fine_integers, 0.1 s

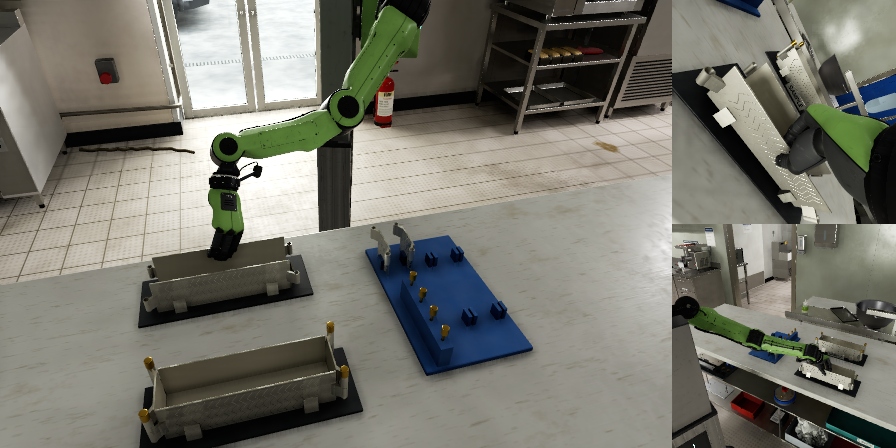R -319 -692 71, -34 -17 -92, 46 -89 -1, 0, tips 15 41 124, 20 55 125, 3 53 125, -12 51 121. Base. Camera -26 -1431 712, -5 80 -60, 100 6 0
-31905,-69172,7121,29129,7166,-5772,0,1513,4117,12365,2034,5464,12515,328,5317,12485,-1249,5097,12099,0,0,0

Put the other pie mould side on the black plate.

-31906,-69199,6756,29116,7173,-5757,0,1459,5810,11669,1990,4294,12030,363,5018,12355,-1225,4958,12037,-2,0,-1
